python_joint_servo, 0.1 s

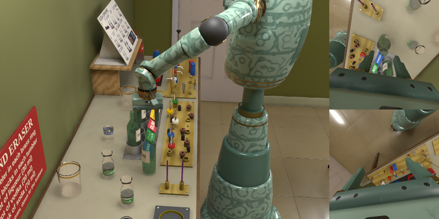R joints -3 120 -25 132 112 -57 49, 256 -418 353, -1 0 -100, -1 100 0, 110. L joints -10 95 -28 93 110 -60 -43, 276 579 224, 0 0 -100, 87 50 0, 52. Torso joints 580. Base. Camera -300 1708 1011, 36 -79 -50, -91 -41 1
right.servo_j([-0.060, 2.101, -0.442, 2.312, 1.957, -1.000, 0.851])
right.gripper.move(0.110)
left.servo_j([-0.176, 1.658, -0.494, 1.624, 1.919, -1.043, -0.754])
left.gripper.move(0.052)
torso.move(0.580)
base.move(0.000, 0.000, 0.000)

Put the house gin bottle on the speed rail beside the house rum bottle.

right.servo_j([-0.061, 2.101, -0.441, 2.312, 1.956, -1.000, 0.852])
left.servo_j([-0.178, 1.608, -0.481, 1.602, 1.878, -1.059, -0.746])
